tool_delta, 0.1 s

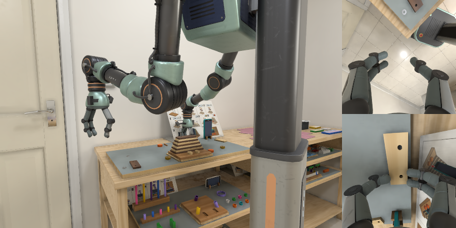R 103 305 1278, 0 100 0, -42 0 91, 30, tips 0 -25 129, 12 22 129, -12 22 129. L -261 135 710, 0 100 0, 92 0 -39, 48, tips 0 33 146, 12 -32 146, -12 -32 146. Base. Camera 326, 0 10 99, 100 2 0

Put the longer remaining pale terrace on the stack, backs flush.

R500500501500500500485t500515493i500488496m500488496 L500500500500500500501t500500499i500500500m500500500
